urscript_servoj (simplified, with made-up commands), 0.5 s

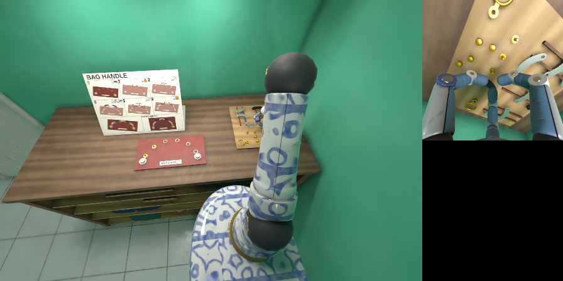R joints 8 38 -19 97 16 47 -35, 514 -179 54, 0 1 -100, 100 2 0, 19, tips 0 -18 132, 15 9 132, -15 9 132. Torso joints 517. Base. Head -6 56. Camera 11 144 710, 56 -6 -82, -10 -99 0
servoj([0.1386, 0.6658, -0.3247, 1.7003, 0.2794, 0.8227, -0.6056])
rq_move(220)
set_thumb([0.000, -0.018, 0.132])
set_index([0.015, 0.009, 0.132])
set_middle([-0.015, 0.009, 0.132])
set_torso([0.517])
set_base([0.000, 0.000, 0.0000])
set_head([-0.1010, 0.9698])

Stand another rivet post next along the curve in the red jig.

servoj([0.1384, 0.6785, -0.3197, 1.7088, 0.2838, 0.7977, -0.6049])
rq_move(221)
set_base([0.000, 0.000, -0.0001])
